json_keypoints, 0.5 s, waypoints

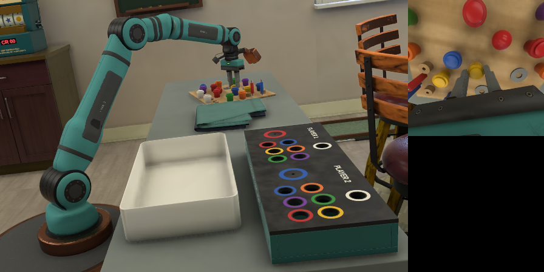R 804 525 786, 0 0 -100, -53 85 0, 33. Base. Camera 393 -1473 1238, 11 94 -32, 98 -16 -12
{"arm": {"points": [803.6, 525.0, 905.8, 817.9, 502.0, 785.9, 789.4, 547.3, 785.7]}, "base": [0.0, 0.0, 0.000]}

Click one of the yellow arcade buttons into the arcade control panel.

{"arm": {"points": [803.1, 519.6, 944.3, 808.4, 510.8, 824.4, 797.7, 527.7, 824.3]}}
